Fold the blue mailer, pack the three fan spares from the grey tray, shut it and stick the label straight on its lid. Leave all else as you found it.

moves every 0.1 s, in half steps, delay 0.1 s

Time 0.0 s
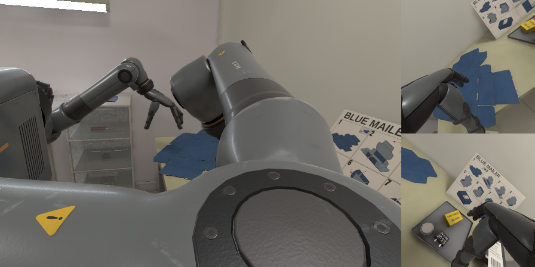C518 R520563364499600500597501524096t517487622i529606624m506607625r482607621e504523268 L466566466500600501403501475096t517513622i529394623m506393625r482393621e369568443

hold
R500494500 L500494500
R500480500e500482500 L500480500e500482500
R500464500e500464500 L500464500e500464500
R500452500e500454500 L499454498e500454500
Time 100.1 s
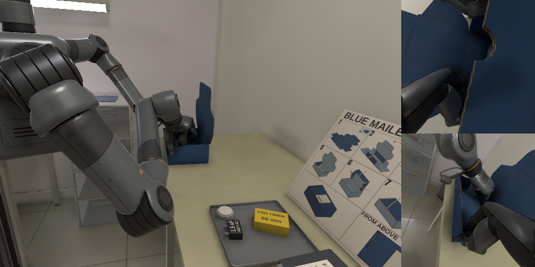C518 R475589461498600496530504595009t514529623i524549624m506560624r487542557e473576357 L491592512542576549410529532000t510464607i524453608m506455564r486457557e387504523

R504540500486506504500
R505542497485504505500
R505542497486504507500
R505542497487504506500
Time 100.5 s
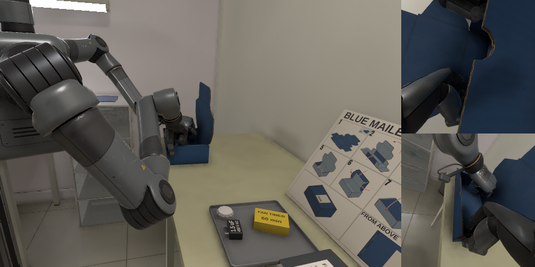C518 R475590461496599489532512594009t512528623i523547623m506560623r487542557e474575361 L491592512543576549410529532000t510464607i524453608m506455564r486457557e387504523

hold
hold
R506540490496504502500t507528491i499489495m500490496
R506540488500504500500t502510498i500496498m500497499
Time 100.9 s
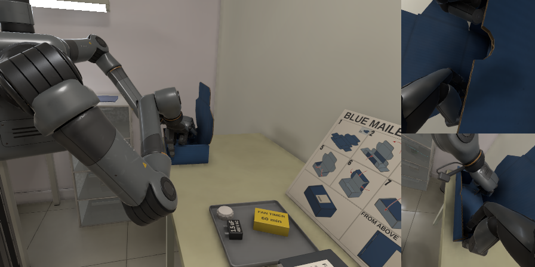C518 R475590462495599486533515593009t511527623i523546623m506559622r487542557e474575363 L491592512543576549410529532000t510464607i524453608m506455564r486457557e387505523

R507540488503504501500t500499500i500501500m500501500
R507540488501504502500t501499500i500502500m500502500
R508540485499506503500t501499500i500503500m500503501 L504508498
R507540483t501499500i500503500m500503501
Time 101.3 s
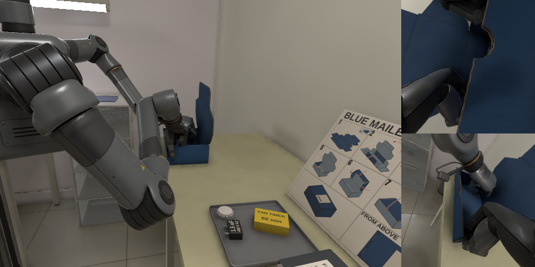C518 R475591462497599490533510594013t510524623i523547623m506559622r486543555e474575360 L490592512543576549410530532000t510464607i524453608m506455564r486457557e387504523

R507540481t501498499i500504500m500504500
R507542481497504508500t502498500m500502500r500499502
R507540481t502498500m500499500
Rr500499503
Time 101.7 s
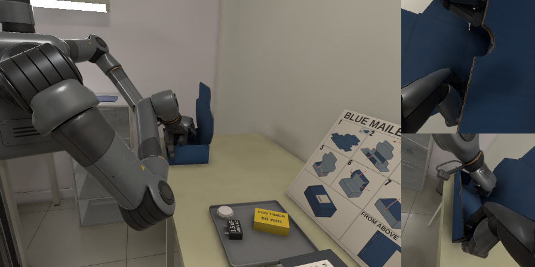C518 R475591462499600491534509594019t510522622i524550623m506563623r486543555e474575360 L490592512543576549410530532000t510464607i524453608m506455564r486457557e387504523

L504508500
Rt500501500r500499504
R503540488t501499500i501508501m500504500r500499507
R504540489t503495500i502520501m500511501r500498512 L504508503
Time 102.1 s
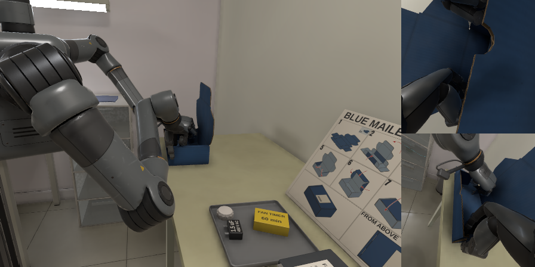C518 R476591461500600490534509593020t512521623i524551623m506561623r486542555e474575359 L490592511543576549410530533000t510464607i524453607m506455564r486457557e387504523

R503540492t505491501m500514502r500498513 L502508504
Rt504493501i502518501m500511501
R506540493t502498501r500500512
Rt501503500r500500512
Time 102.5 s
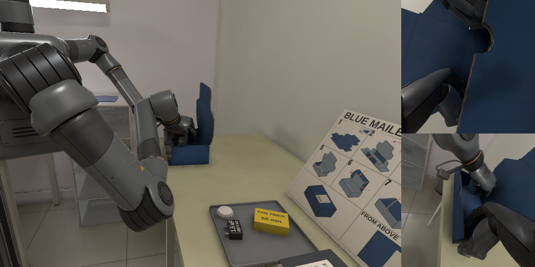C518 R475591461500600491535509593045t516513624i526573624m506575624r487540559e473576360 L490592511543576549410530533000t510464607i524453607m506455564r486457557e387505523

Rm500501500r500501513
Rr500504516
Rr500504517
Rr500504517
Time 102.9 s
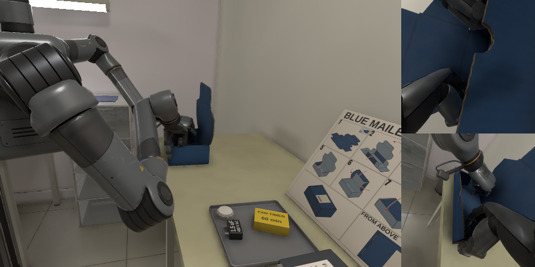C518 R475591461500600491535508593045t517516623i526577625m506577624r487539562e473576360 L490592511543576549410530533000t510464607i524453607m506455564r486457557e387505523

Rt500501500
R508542494r500504516
R508534494r500505516
R508526494
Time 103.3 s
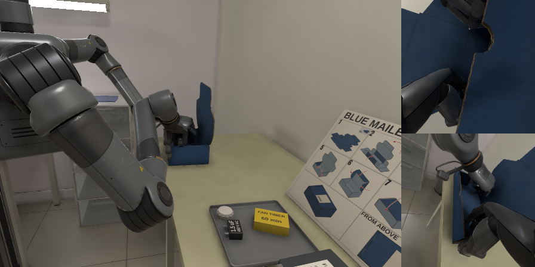C518 R475591461500600491536508593044t517516623i526577625m506577624r487538565e473576360 L490592511543576549410530533000t510464607i524453607m506455564r486457557e387505523

R509516496r500506514
R508510498r500505513
R508506498r500506510
R506504499r500504506
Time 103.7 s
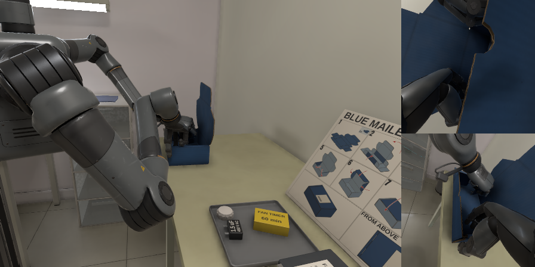C518 R475589460498600490536510593044t517516623i526577625m506577624r487541574e474576360 L490592511543576549410529533000t510464607i524453607m506455564r486457557e387505523

R504506500r500502503
Rr500501500
Rr500500499
Rr500500498
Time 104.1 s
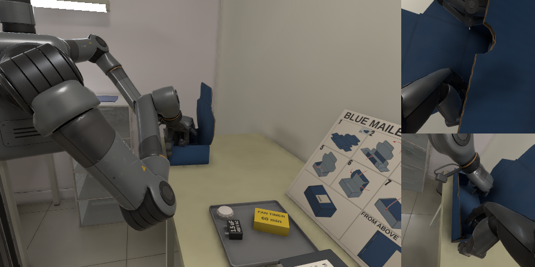C518 R475589460496599490536511593044t517516623i526577625m506577624r487543575e474575360 L490592511543576549410529533000t510464607i524453607m506455564r486457557e387504523

R503504501r500498501
R504476500501498502500r500499498
R507448497503494501500r500499497
R520452491506484499500r500499495
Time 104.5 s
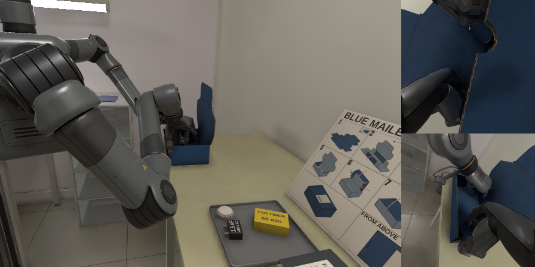C518 R476585460496599491534510593045t517516623i526577625m506578624r487541574e474575361 L491592511543576549410529533000t510464607i524453607m506455564r486457557e387504523

R533474486510476498500m500499501r500499495
R541490483513470498500r500499496
R542498480515468499500
R542500480515468499500 L502510504
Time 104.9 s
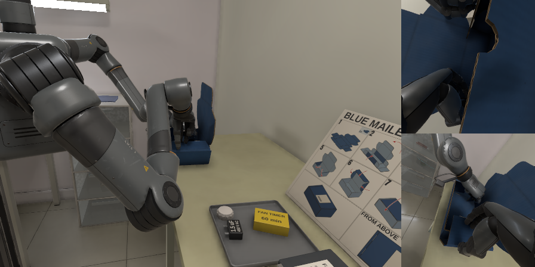C518 R483579457498600498516502599044t517516623i526577625m506577625r487540568e477573356 L491592511543576549410529533000t510464607i524453607m506455564r486457557e387504523

R537502485513472498500m500500499
R524512491508482498500
R512522497
R504528500
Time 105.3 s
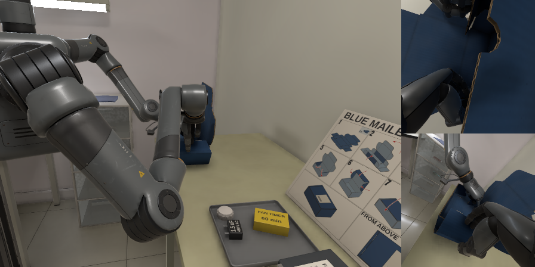C518 R489579454499600507499493600044t517516623i526577625m506577624r487540567e478572348 L491592511542576549410529533000t510464607i524453607m506455564r486457557e387504523

R504538500
R506544499
R505540497i500496500m500501501
hold
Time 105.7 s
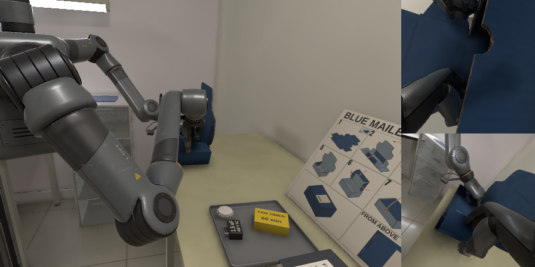C518 R489581455499599510498490599045t517516623i527579624m506576623r487540567e477572346 L490592512543576549410529533000t510464607i524453607m506455564r486457557e387504523

Ri500496501m500502502
R505538497i500495501
Rm500503502
R505536497m500503502
R506518499i499494500
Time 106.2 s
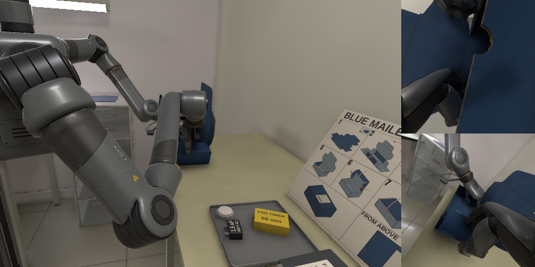C518 R489581455499599512498488599045t517516623i526579625m506576624r487540567e476573346 L490592511543576549410529533000t510464607i524453607m506455564r486457557e387505523

R505498502485502501500m500504502
R508488516480508500500
R507486528479514501500
R505494533480516500500i500502500
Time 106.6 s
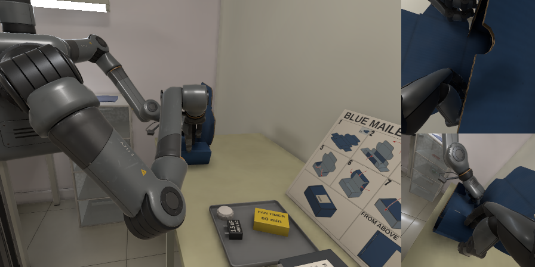C518 R490579456498600503502497600043t517516623i526573625m506579626r487540567e479571350 L491592511542576549410529533000t510464607i524453607m506455564r486457557e387504523

R505508529482518500500i500503500m500499500
R503522516489518501500i500503500
R503534505496518500500i500502500
R502548499498520501500m500501500
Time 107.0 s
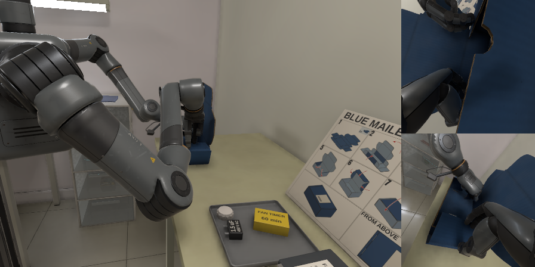C518 R490580461498600494515507599043t517516623i526576625m506576624r487540567e482569359 L490592512543576549410529533000t510464607i524453607m506455564r486457557e387504523

R505562496496520502500
R506564493495514503500i500504500
R506504504498498501500t504502501m500503502 L506506504
Rt505502501i501506501
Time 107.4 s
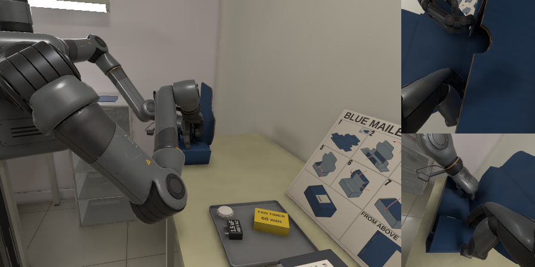C518 R489581461499600496525505597043t513516623i526574624m506576623r487540567e480570359 L490592512543576549410530533000t510463607i524453607m506455564r486457557e387505523

hold
R501508497i500500501 L499506503500500500500
Ri500498500
Rt499500500
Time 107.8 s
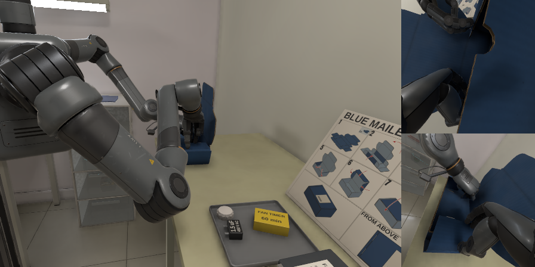C518 R490580462499600496522504597045t518517624i526579625m506578625r487540567e481570360 L491592512543576548410530533000t510464607i524453607m506455564r486457557e387504523

hold
R502508499499496503500t499496500i500504500m500505501
R505508496499484503500t499489500i501509500m500512501
R505508491499474503500t499486499i501509500m500515500
R497510488503478501500m500515500
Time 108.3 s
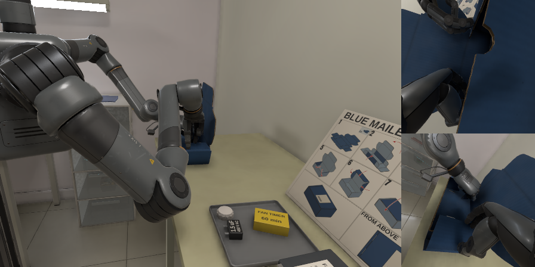C518 R490580462499600496518504598050t517514624i527581625m506579625r487540567e481570359 L491592512543576548410530533000t510464607i524453607m506455564r486457557e386505523

R490510487507484501500t500497500m500512500
R482508484512488501500t501502500i500501500m500506500
R474508483518490500500m500501500
R470512483524492500500m500498500
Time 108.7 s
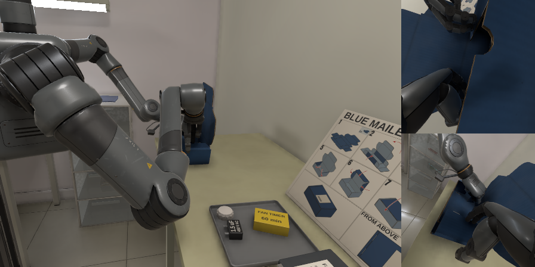C518 R488582459499600501504499600070t516505623i527586625m506595624r487540567e480571354 L491592512543576548410530533000t510464607i524453607m506455564r486457557e386504523

R470514483531494501500m500496500
R468514484531498501500m500495500
R470514488529500500500m500495500
R471510494520502500500m500495500 Li499517485
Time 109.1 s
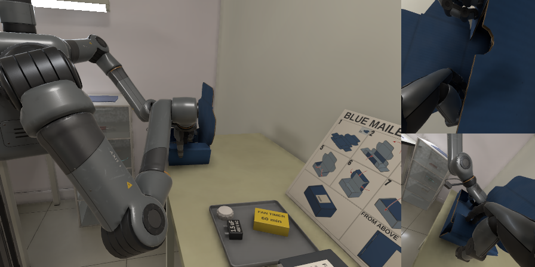C518 R482584456498598522501478598067t517507623i527587625m506592624r487540567e470576341 L491592512543576548410530533000t510464607i524453607m506455564r486457557e386505523

R476506496512504501500m500495500
R487504500m500495500
Rm500495501
hold
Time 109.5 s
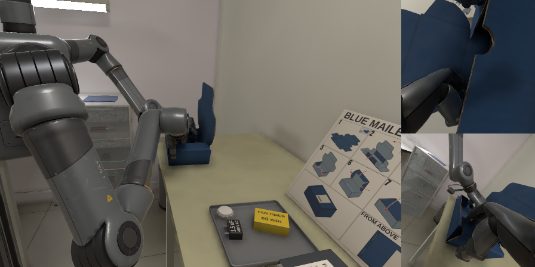C518 R477585456499594533502467594065t517507623i527587625m506589624r487540567e462579336 L491592512543576548410530533000t510464607i524453607m506455564r486457557e386505523

R500504500
R499506503t500505501i500496500m500495500
R496506511496498500500t500507500i500495500
R493506519493498499500i500495500
R492508521487500502500i500495500m500495500
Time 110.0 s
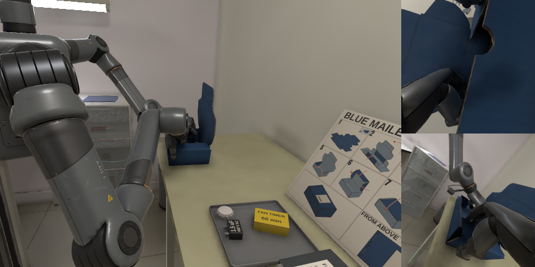C518 R476584456499595532502468595059t517510624i527584625m506586625r487540567e462579337 L491592512543576548410530533000t510464607i524453607m506455564r486457557e386505523

R494510520483502501500t500499500i500495500m500495500
R496510520479504501500i500495500
R497508517476504500500i500495500m500495500
R497510512474504501500i500495500m500501500
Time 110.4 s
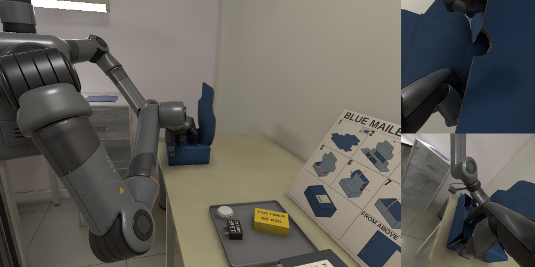C518 R475585460500597522503478597053t517512623i526578625m506583624r487540567e466579345 L491592512543576548410530533000t510464607i524453607m506455564r486457557e386504523

R498512510472506502500i500495500
R498516505469508504500i500495500
R499520503469508504500
R500524500471508505500t500502500
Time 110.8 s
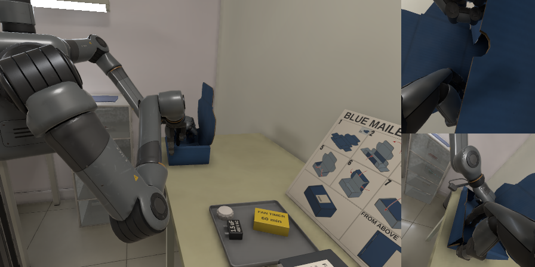C518 R475585462500600505508495600054t516509623i526575624m506583624r487540567e471577355 L491592512543576548410530533000t510463607i524453607m506455564r486457557e387505523

R502530495473510504500
R503534492473510504500t501502500i500496500 L501506502
R504536489471510505500m500500501
R505538487474510506500m500500501
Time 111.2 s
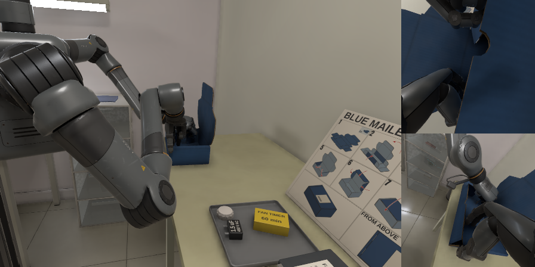C518 R474584462498600492514508599056t515508623i526575624m506585624r487540567e474575362 L491592512543576548410530533000t510463607i524453607m506455564r486457557e387505523

R506540484478510504500m500500501
R507542481482512504500m500500501
R505506491498512501500t500504500i500499500m500499500
R501496488512510497500t500508500i500498500m500497500r500500498
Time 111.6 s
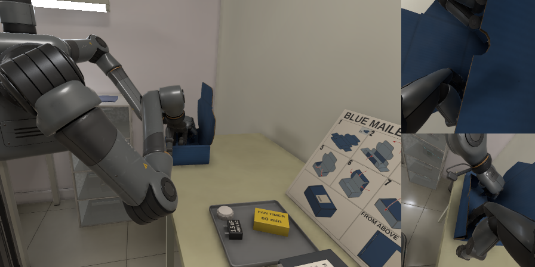C518 R475590460495598481521519596053t517510623i526573625m506585624r487540567e474575364 L491592512543576548410530533000t510463607i524453607m506455564r486457557e386505523

R500496487522508494500t500508500i500497499m500496500
R501500488525508492500t500506500i500496499m500496500r500500498
R501502493525510492500t500505500i500495500m500495500r500501498
R500502496520508495500i500495500
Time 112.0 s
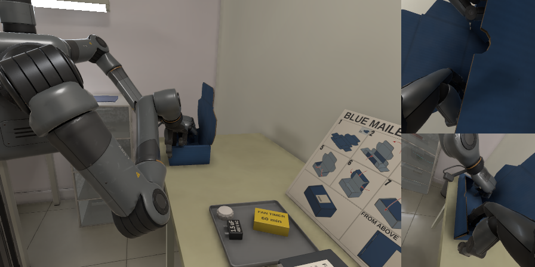C518 R475589458498600495528505596044t517517623i526571624m506584624r487540565e470578355 L491592512543576548410530533000t510463607i524453607m506455564r486457557e386504523

R498502496515504495500t500504500m500495500
R499504498514502496500t500504499i500494499m500495499
R501504497512500497500t500504499m500495499
R501502497505500497500i500494499m500495499
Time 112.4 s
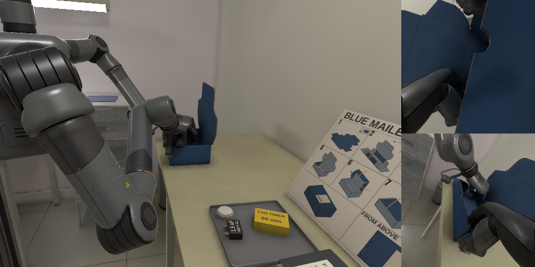C518 R475589458502600509532491594037t517522623i525569625m506580625r487541564e466580348 L491592512543576548410530533000t510463607i524453607m506455564r486457557e386504523

Rt500502500
Rt500502500i500495499m500496500
Ri500495499
Rt500502500m500496500
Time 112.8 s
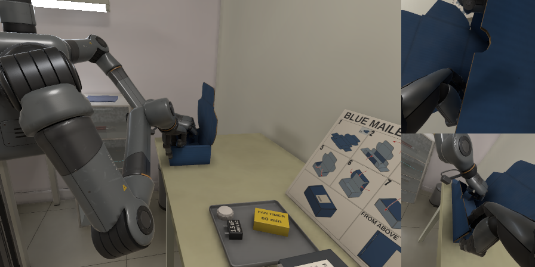C518 R475589458503599511532488594031t517525623i525566624m506577624r487541564e465580347 L491592512543576548410530533000t510463607i524453607m506455564r486457557e386504523

Rt500502500i500495499
Rt500503500i499494499m500495499r500500499 Lt511481489
Rt500504499i499494499m500495499
Rt500505499i499493499m500494499
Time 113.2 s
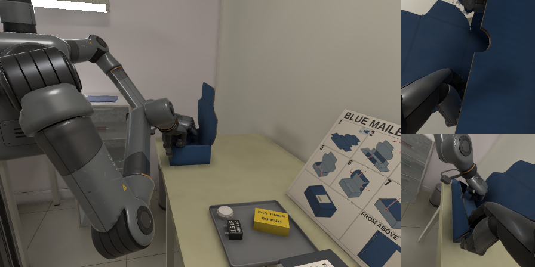C518 R475589458503599511532488594027t517527623i525564624m506576625r487541564e465580347 L491592512543576548410530533000t510463607i524453607m506455564r486457557e386504523

Rt501506499i499493499m500494499r500500499
Rt501507499i499493499m500494499
Rt501508498i499493498m500494499
Rt501510498i499492498m500494499r500500499
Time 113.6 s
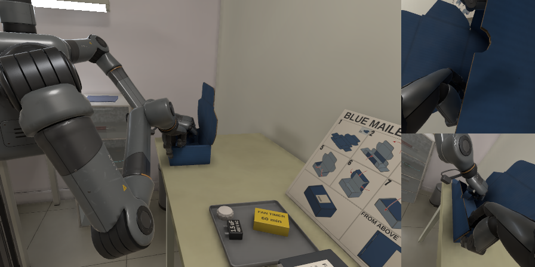C518 R475589457503599511532489594020t517530622i525560624m506571624r487541563e465580347 L491592512543576548410530533000t510463607i524453607m506455564r486457557e386504523

Rt501511498i499492498m500494499r500500498
Rt501512497
Rt501513496i499493498m500494498r500501498
Rt501514496i499492498m500494499
